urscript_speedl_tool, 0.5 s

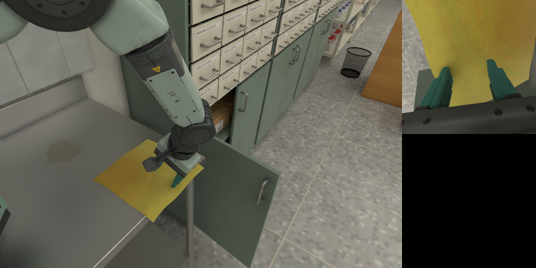R -77 513 459, -33 92 21, -77 -39 51, 55. Camera 1407, 1 63 77, 100 -2 0

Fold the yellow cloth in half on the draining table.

speedl(in_tool([-0.013, -0.110, -0.032, -0.94, -0.04, 0.04]), a=5)
rq_move(137)
